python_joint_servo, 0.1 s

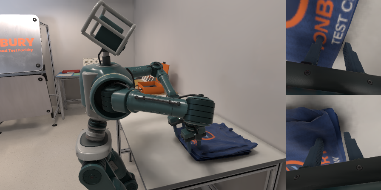R joints 92 42 -115 111 -107 59 161, 440 -145 57, 18 10 -98, -98 -7 -19, 42. L joints 96 15 -119 103 -103 58 7, 435 18 56, 20 -6 -98, -98 -8 -20, 42. Torso joints 421. Base. Camera 30 -895 581, 18 94 -28, 98 -19 -1
right.servo_j([1.606, 0.726, -2.004, 1.944, -1.860, 1.029, 2.804])
right.gripper.move(0.042)
left.servo_j([1.680, 0.264, -2.076, 1.789, -1.802, 1.019, 0.122])
left.gripper.move(0.042)
torso.move(0.421)
base.move(0.000, 0.000, 0.000)

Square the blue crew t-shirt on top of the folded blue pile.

right.servo_j([1.603, 0.726, -2.006, 1.943, -1.871, 1.024, 2.808])
right.gripper.move(0.039)
left.servo_j([1.689, 0.255, -2.093, 1.785, -1.803, 1.006, 0.129])
left.gripper.move(0.040)
